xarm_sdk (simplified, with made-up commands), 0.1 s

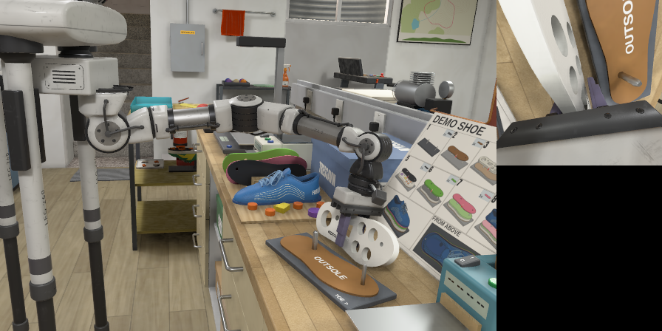R 840 -150 26, -17 -8 -98, -90 -39 19, 32. Base. Camera 626 -1043 445, -2 96 -27, 100 4 4
arm.set_servo_cartesian([839.8, -149.5, 26.1, 169.0, -0.6, -66.7])
arm.set_gripper_position(247)
base.move(0.0, 0.0, 0.0)

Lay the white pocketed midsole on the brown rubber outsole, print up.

arm.set_servo_cartesian([839.7, -149.0, 23.6, 169.0, -0.7, -66.7])
arm.set_gripper_position(259)
base.move(0.0, -0.2, 0.0)
